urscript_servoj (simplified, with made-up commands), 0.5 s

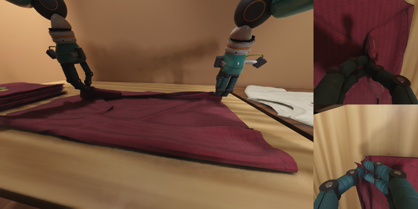R joints 111 54 -85 95 -108 70 68, 621 -105 47, 39 2 -92, -92 -6 -39, 0, tips 0 -9 146, 12 4 146, -12 3 146. L joints 125 98 -109 111 -87 63 42, 501 392 65, 20 2 -98, 98 7 20, 0, tips 0 7 146, 12 -4 148, -12 -2 147. Torso joints 390. Base. Head 15 22. Camera 186 24 153, 90 24 -37, 26 -97 0
right: servoj([1.9448, 0.9352, -1.4792, 1.6624, -1.8806, 1.2149, 1.1851])
right: rq_move(255)
right: set_thumb([0.000, -0.009, 0.146])
right: set_index([0.012, 0.004, 0.146])
right: set_middle([-0.012, 0.003, 0.146])
left: servoj([2.1802, 1.7160, -1.9082, 1.9372, -1.5191, 1.0980, 0.7244])
left: rq_move(255)
left: set_thumb([0.000, 0.007, 0.146])
left: set_index([0.012, -0.004, 0.148])
left: set_middle([-0.012, -0.002, 0.147])
set_torso([0.390])
set_base([0.000, 0.000, 0.0000])
set_head([0.2618, 0.3836])

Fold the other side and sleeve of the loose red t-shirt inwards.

right: servoj([1.9132, 0.9898, -1.5069, 1.8648, -2.1116, 1.2054, 1.3952])
right: rq_move(254)
right: set_thumb([0.000, 0.019, 0.129])
right: set_index([0.012, -0.017, 0.135])
right: set_middle([-0.012, -0.018, 0.134])
left: servoj([2.1527, 1.8077, -1.9121, 2.0809, -1.6288, 1.0466, 0.8081])
left: set_thumb([0.000, -0.021, 0.129])
left: set_index([0.012, 0.021, 0.134])
left: set_middle([-0.012, 0.020, 0.134])
